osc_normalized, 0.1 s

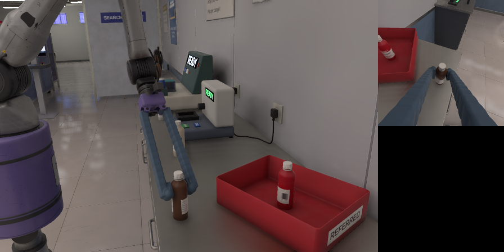R 441 -477 971, -2 -66 -75, -100 3 0, 44. Camera 132 -1185 1399, 42 85 -30, 89 -45 -4

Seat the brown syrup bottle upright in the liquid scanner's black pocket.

[-0.001, -0.001, 0.006, 0.000, 0.000, 0.000, 0.64]
